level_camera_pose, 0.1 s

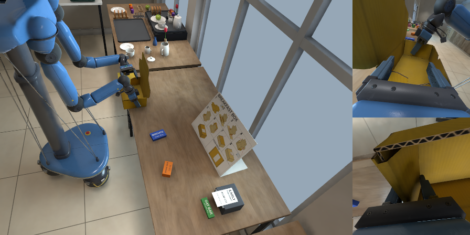R -165 1157 1194, 34 93 11, -29 -1 96, 45. L -236 1100 1392, 42 15 -89, -91 3 -42, 86. Base. Camera 1971, 7 73 68, 100 -9 0
R459789548534593511471499596045 L441775598542515411409503458086 B500500500

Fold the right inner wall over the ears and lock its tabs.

R461791548536593511471500596003 L441778598542516411410500457088
